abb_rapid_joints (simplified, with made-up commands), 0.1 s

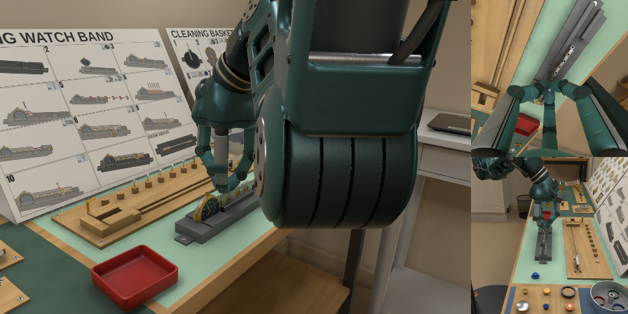R joints 71 0 115 30 -87 136, 241 -295 61, 0 0 -100, -94 35 0, 0, tips 0 -8 152, 7 4 152, -7 4 152. Torso joints 779. Base. Camera 88 206 295, 25 -90 -35, -96 -28 3
MoveAbsJ [70.7,-0.1,115.3,29.6,-87.4,135.9], v10, fine, tool0;
g_MoveTo 0.0;
Set_thumb [0.0,-8.1,152.2];
Set_index [7.2,4.2,152.3];
Set_middle [-6.9,4.0,152.1];
Set_torso [778.7];
Set_base [0.0,0.0,0.0];

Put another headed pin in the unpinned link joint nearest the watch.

MoveAbsJ [70.7,-0.2,115.0,29.6,-87.0,135.7], v20, fine, tool0;
Set_thumb [0.0,-6.4,151.4];
Set_index [6.3,2.2,151.3];
Set_middle [-5.8,1.9,151.5];
